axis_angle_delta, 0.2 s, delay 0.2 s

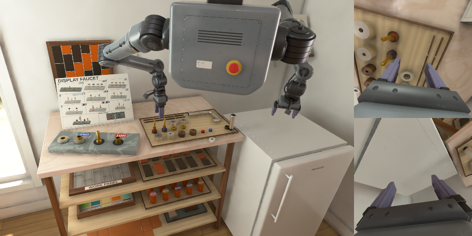R 389 -359 189, 47 0 -88, 0 100 0, 94. L 372 329 89, 0 0 -100, 82 58 0, 65. Base. Camera -861 -42 766, 86 18 -48, 23 -97 4

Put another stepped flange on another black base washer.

right position: 0.0 0.0 0.0
left position: 4.4 -7.4 -1.5; rotation: -0.03 0.02 -1.00 1.8
base: 0.0 0.0 0.0
